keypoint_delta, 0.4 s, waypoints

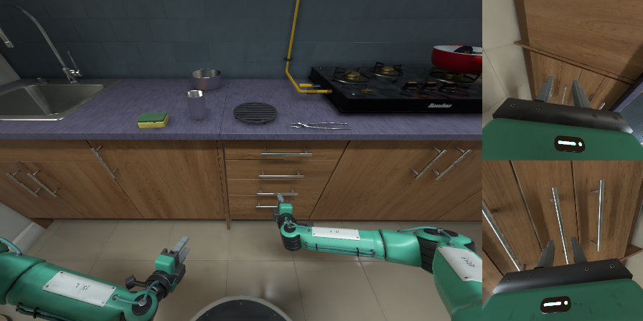R 177 667 460, 0 34 94, 1 94 -34, 33. L -193 614 240, 21 40 89, 5 -91 40, 40. Base. Head 0 42. Camera 1156, 0 67 74, 100 0 0

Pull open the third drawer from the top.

R500522562500503499500495503 L500500500500501501500501500 B500500500
